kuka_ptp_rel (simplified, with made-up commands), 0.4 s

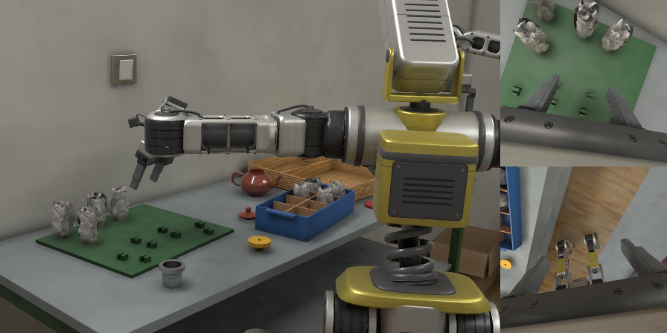R joints 125 36 -95 102 -59 99 -112, 384 -125 339, 0 0 -100, 0 -100 0, 110. L joints 90 111 -90 107 -112 79 65, 278 630 159, 16 39 -91, 92 -38 0, 74. Torso joints 378. Base. Camera -1279 243 619, 96 7 -25, 8 -100 4

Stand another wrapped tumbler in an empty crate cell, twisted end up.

R: PTP_REL {A1 -0.36, A2 0.18, A3 -0.21, A4 0.53, A5 -0.36, A6 -0.49, A7 0.16}
L: PTP_REL {A1 3.06, A2 3.84, A3 -2.95, A4 -13.17, A5 1.39, A6 -4.77, A7 -10.85}
SET_torso({t1 4.1})
